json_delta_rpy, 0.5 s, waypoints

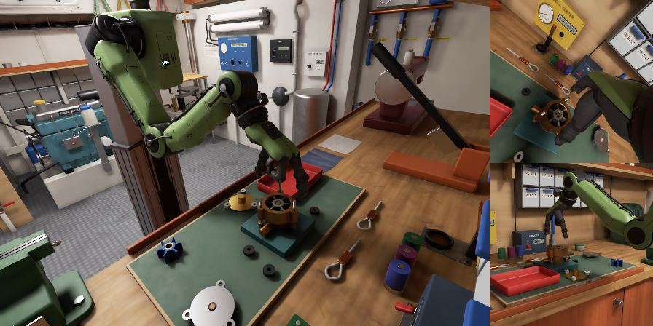R 627 -279 1049, -2 -7 -100, 96 -29 0, 96, tips 15 -12 123, 24 102 126, 7 106 125, -10 40 66. Camera 772 -700 1347, -41 77 -48, 90 44 -6

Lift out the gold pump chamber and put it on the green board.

{"arm": {"position": {"x": -0.5, "y": -0.2, "z": -52.8}, "rotation": {"roll": 0.5, "pitch": -0.2, "yaw": 0.0}, "thumb": {"thumb_x": 0.1, "thumb_y": -0.2, "thumb_z": -0.1}, "index": {"index_x": 0.5, "index_y": 4.4, "index_z": -2.1}, "middle": {"middle_x": 0.1, "middle_y": 0.5, "middle_z": -0.1}, "ring": {"ring_x": 0.0, "ring_y": 0.2, "ring_z": -0.7}}}
